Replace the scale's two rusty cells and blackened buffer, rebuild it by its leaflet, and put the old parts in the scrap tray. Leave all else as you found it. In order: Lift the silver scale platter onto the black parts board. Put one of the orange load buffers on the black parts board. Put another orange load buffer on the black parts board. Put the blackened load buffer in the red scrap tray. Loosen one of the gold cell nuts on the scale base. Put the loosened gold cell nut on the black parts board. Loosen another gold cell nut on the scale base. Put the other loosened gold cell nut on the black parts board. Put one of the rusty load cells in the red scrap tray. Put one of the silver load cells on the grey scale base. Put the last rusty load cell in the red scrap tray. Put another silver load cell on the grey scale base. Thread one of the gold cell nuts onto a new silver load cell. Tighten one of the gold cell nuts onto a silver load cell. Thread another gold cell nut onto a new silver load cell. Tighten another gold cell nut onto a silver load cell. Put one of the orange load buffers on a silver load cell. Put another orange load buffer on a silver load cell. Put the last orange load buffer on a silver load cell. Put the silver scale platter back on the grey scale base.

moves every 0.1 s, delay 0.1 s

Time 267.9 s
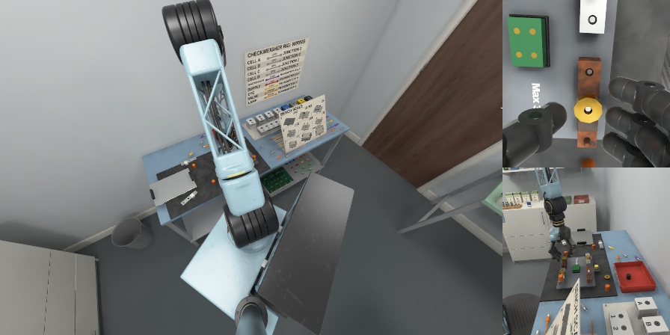C555 R468718407499600500535500406036t500469675i530529678m500529678r470528678e465538376

R500506500500518500500t500507500i500493500m500492500r500493500e495505503
R500503499500507500500t500510500i500490500m500490500r500490500
Rt500510500i500496500m500501500r500495500
Rt500499500i500496500r500495500
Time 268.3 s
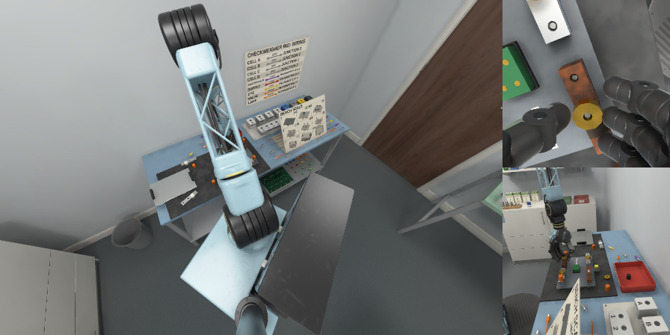C555 R468720407500600500512500401026t500475676i530521678m500525679r470520678e463539377

Rt500501500i500501500m500496499r500500499
Rt500503499i500499500m500492499r500499500
Rt500508497i500497499r500498499
Rt500509497m500493498r500497499
R500500500500494500500t500509497i500497499m500493498
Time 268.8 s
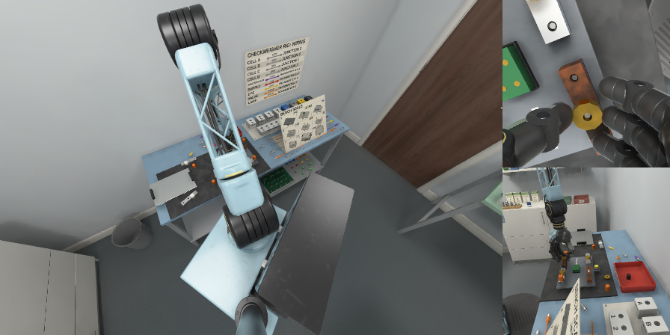C555 R468720407500600500512500401025t500476676i530518677m500525679r470517677e463540377

R500500500500485500500m500492498
R499500500500469500500
R499500499500453500500
R499500499500444500500
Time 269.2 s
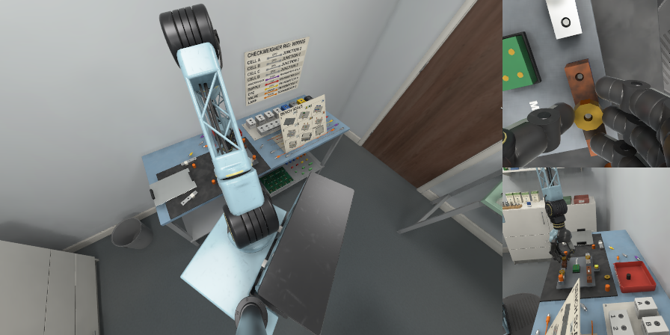C555 R468720407500600500541500409025t500477675i530517677m500525679r470516677e466539378

R499500499500442500500
R499500499500442500500
R500500499500442500500
R500500499499442501500e521499506
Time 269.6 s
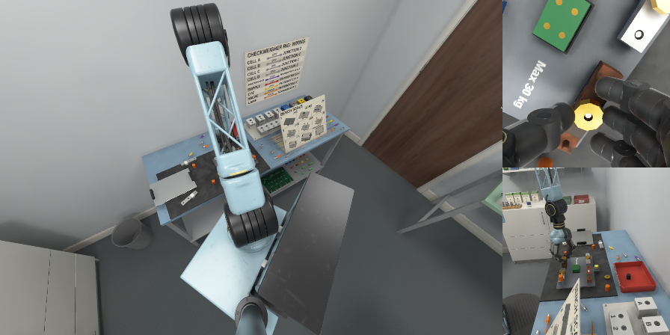C555 R468720407501600500595500468025t500477675i530517677m500525679r470516677e472539379

R500500499499442501500
R501500499500442500500
R501500499500442500500e518500505
R501500499500442500500
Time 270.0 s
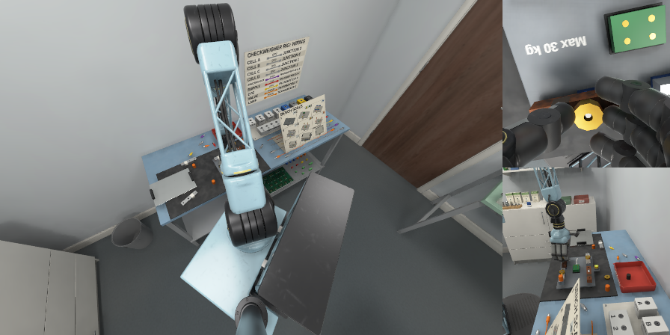C555 R468720406500600500588499548025t500477675i530517677m500525679r470515677e478539381

R501500499500442501500
R501500499500442500500
R501500500500442500500
R501500500499442500500t500507498m500490497r500499500e527503507
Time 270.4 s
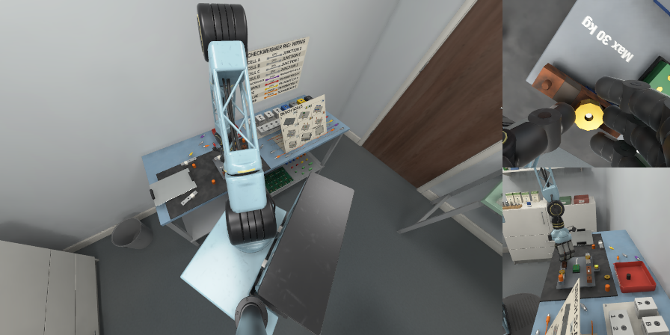C555 R468720406500600501514499599025t500478675i530517677m500525679r470515677e485539383

R501500500499442500500
R501500501500442500500
R501500501500442500500e533506508
R501500501500444500500
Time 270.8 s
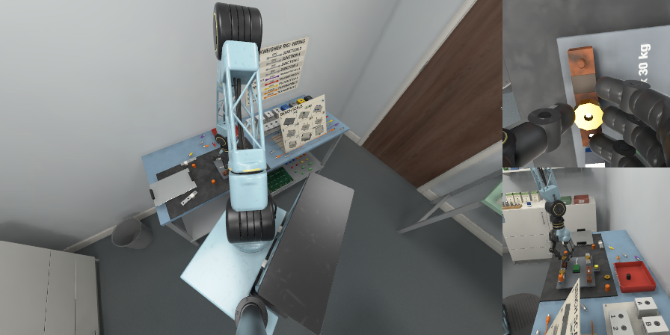C555 R469720406500600500445500583025t500477676i530517677m500525679r470515676e496540386

R501500501499446500500
R500500501499448500500
R500500501500450501500e531510506
R500500501500452501500
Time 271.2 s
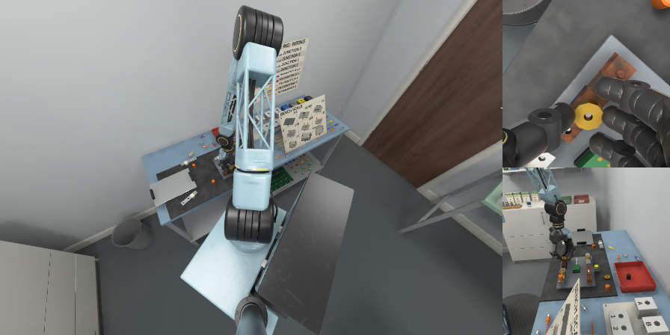C555 R469720407501600500402501522024t500477676i530517677m500525679r470515676e509544388

R499500500500453500500e525510505
R499500500500453500500
R499500500500454500500
R499501500500455500500e520510504
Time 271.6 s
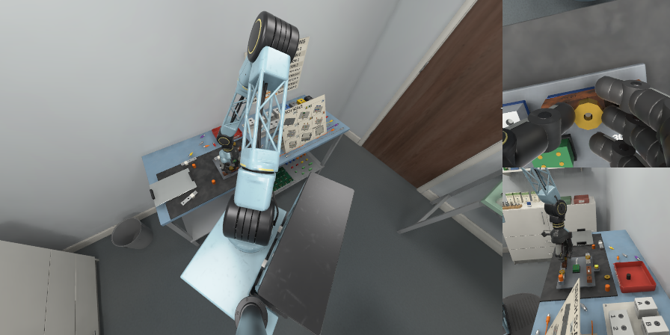C555 R469720407500600500410500457024t500477676i530517677m500525679r470515676e518548390

R499500500500455500500
R500500500500455501500
R499500500500455500500e517509503
R499500500500455500500
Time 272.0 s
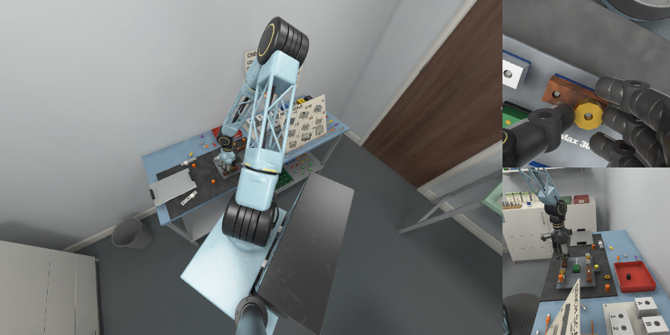C555 R469720407500600500453500412024t500477676i530517677m500525679r470515676e526551391

R499500500500455500500
R499500500500455500500e513509502
R499501499500456500500e518512503
R500501499500456500500e521515503
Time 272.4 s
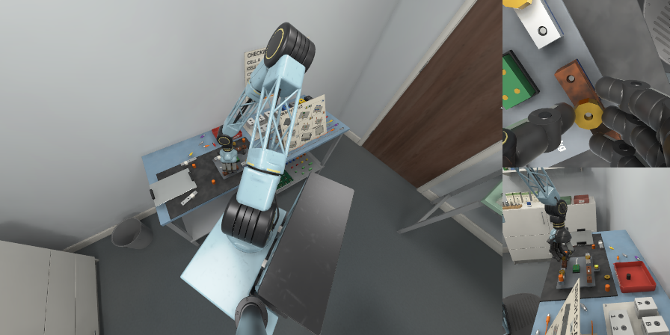C555 R469720407500600500515500401024t500478676i530517677m500525679r470515676e532555392

R499500499500458500500t500504499m500494499
R499500499500463500500t500501500m500499500e511508502
R500500500500473500500t500499500i500501500m500501500r500501500
R500501500500486500500
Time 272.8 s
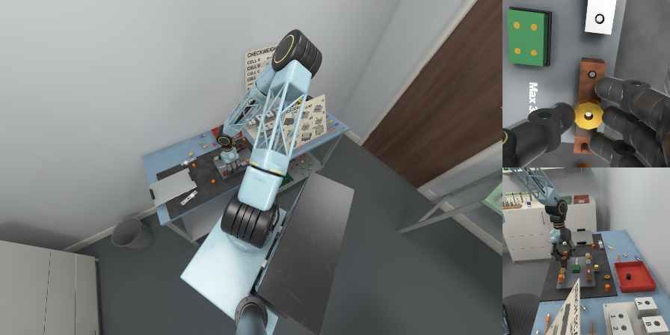C555 R468720407500600500565500424025t500477676i530517677m500525679r470515676e537559393

Rt500499500i500502500m500501500r500502500
Rt500499500i500502500r500502500
Rt500496499i500505500m500504499r500505500
Rt500492500i500509501m500506499r500510501
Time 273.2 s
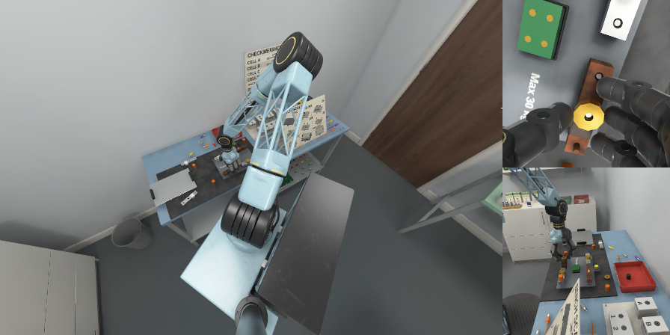C555 R468720407500600500570500429029t500475676i530519677m500527679r470517677e537559393

Rt500494500i500508501m500504499r500510501
Rt500497500i500506501m500501500
R500499500m500498500r500504501
R500496500500502500500m500497500
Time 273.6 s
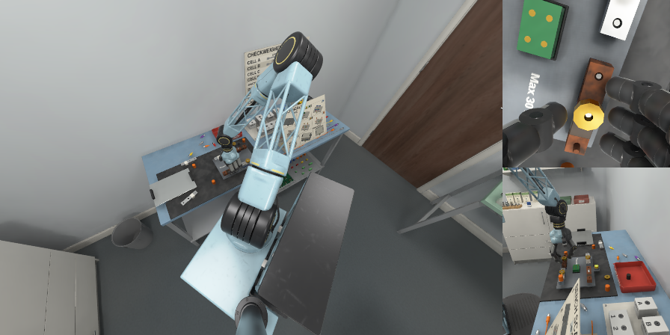C555 R468720407500600500570500429039t500469676i530527678m500531678r470527677e537559393

R500492500500507500500
R500491500500519500500
R500493500500532500500e496491495
R501496500500541500500e494491496
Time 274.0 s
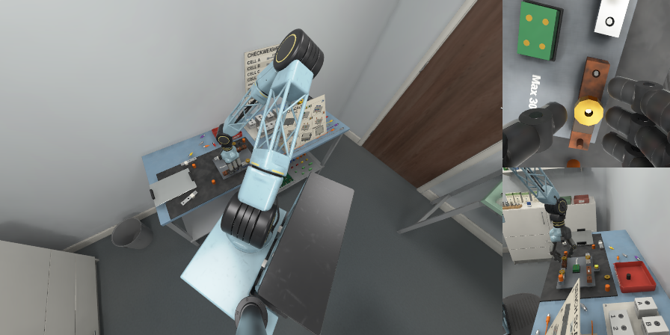C555 R468717407500600500557500417036t500470676i530528678m500529678r470528678e536556391

R501499500500544500500e491492497
R501500500500544500500
R500500500500544500500
R501499500500544500500e487491498
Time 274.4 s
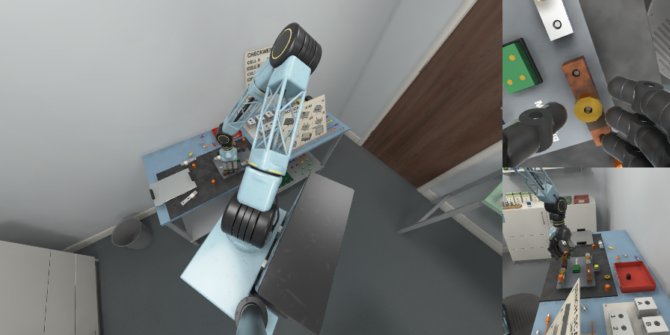C555 R469716407500600500499500400036t500470676i530528678m500529678r470528678e531551390

R501500499500545500500
R501500499500545500500
R500500499500546500500e484491497
R500500499500546500500
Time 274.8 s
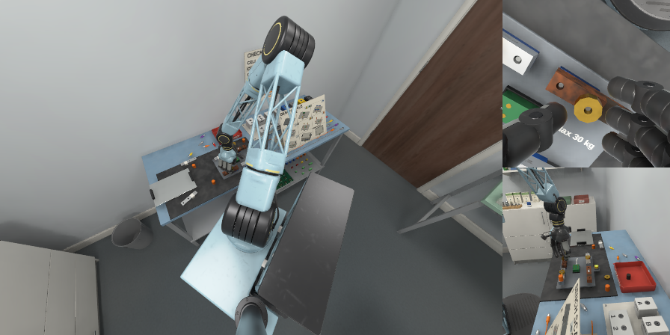C555 R469717407500600500439500420036t500470676i530528678m500529678r470528678e524548389

R501500500500546500500
R500500500500546500500
R500499499500547500500e480491496
R501499499500547500500
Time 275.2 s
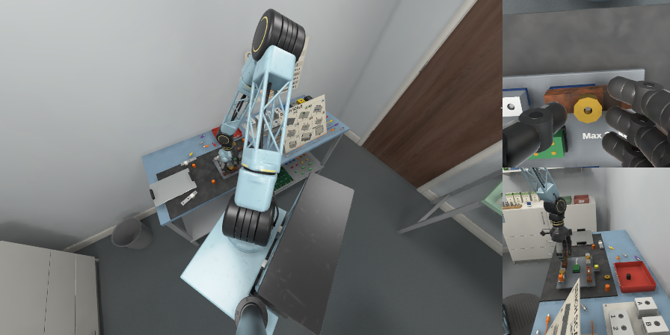C555 R469717407500600500403500474036t500470676i530528678m500529678r470528678e516544387

R501500499499548500500
R499500499500549500500
R499500499500551500500
R499500499500553500500e472492494
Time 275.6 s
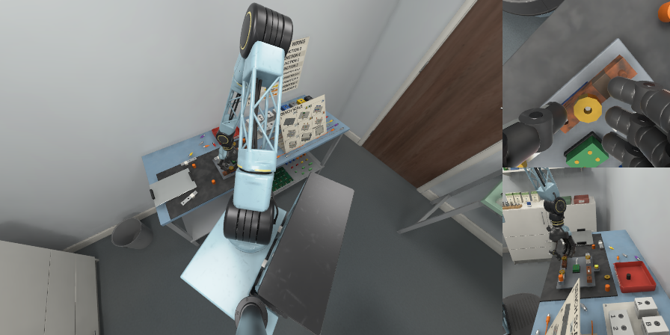C555 R469717406500600500409500541036t500470676i530528678m500528678r470528678e505540385

R500499500500555500500
R500500499500558500500
R499500499500560500500
R498500500500561500500
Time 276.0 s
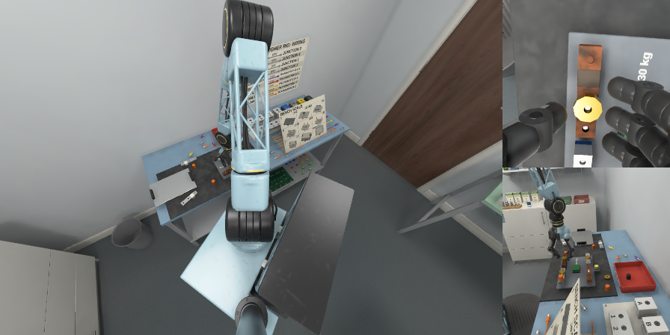C555 R469717406500600500466500594036t500470676i530528678m500528678r470528678e493537382

R499499501500562500500e476497494
R499500500500562500500
R499500500500562500500
R499500500500562500500
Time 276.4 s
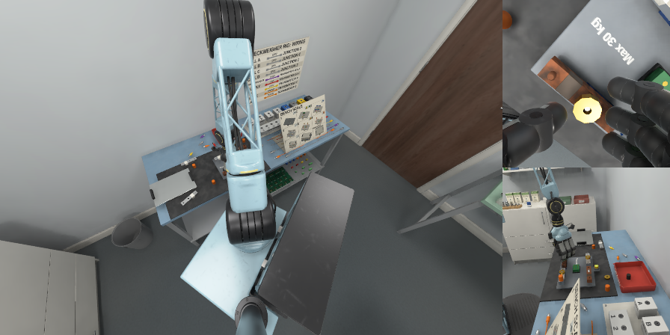C555 R468717406500600500551500586036t500470676i530528678m500529678r470528678e484536380

R499500501500562500500
R500500501500562500500
R500500501500561499500e483500495
R500500501500561499500
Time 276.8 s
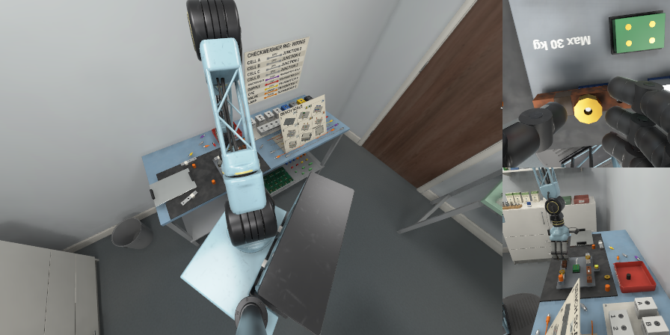C555 R468717406500600500599500515036t500470676i530528678m500529678r470528678e477536378

R500500501500563500500
R501500501500563500500
R501500500500562500500
R500503500500557500500
